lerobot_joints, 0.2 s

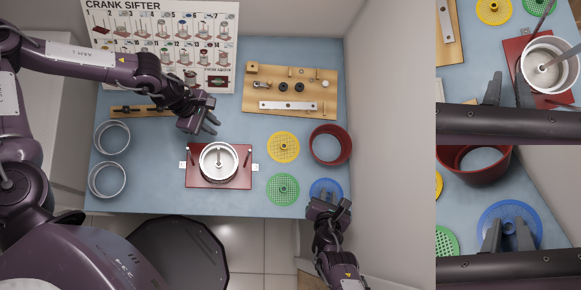R joints 72 34 -133 78 8 -18 -78, 591 -144 21, 63 32 -71, 45 -89 -1, 20. L joints 70 71 -102 109 -32 0 -121, 456 208 131, 27 -48 -83, -88 -48 -1, 18. Torso joints 905. Base. Camera 272 -22 1109, 16 18 -97, 75 -66 0
{"right_j1.pos": 72.4, "right_j2.pos": 33.6, "right_j3.pos": -132.6, "right_j4.pos": 78.1, "right_j5.pos": 8.0, "right_j6.pos": -18.5, "right_j7.pos": -78.1, "right_grip.pos": 18, "left_j1.pos": 69.6, "left_j2.pos": 71.2, "left_j3.pos": -101.6, "left_j4.pos": 109.3, "left_j5.pos": -32.3, "left_j6.pos": 0.1, "left_j7.pos": -121.3, "left_grip.pos": 17, "t1.pos": 905.0, "forward.pos": 0.0, "left.pos": 0.0, "turn_left.pos": 0.0}

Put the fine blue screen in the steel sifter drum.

{"right_j1.pos": 72.2, "right_j2.pos": 35.9, "right_j3.pos": -129.4, "right_j4.pos": 80.6, "right_j5.pos": 6.1, "right_j6.pos": -18.9, "right_j7.pos": -80.5, "right_grip.pos": 0, "left_j1.pos": 67.3, "left_j2.pos": 79.1, "left_j3.pos": -101.1, "left_j4.pos": 114.0, "left_j5.pos": -28.5, "left_j6.pos": -8.5, "left_j7.pos": -110.0, "left_grip.pos": 33, "t1.pos": 906.2, "forward.pos": 0.1, "left.pos": -0.2, "turn_left.pos": 0.0}
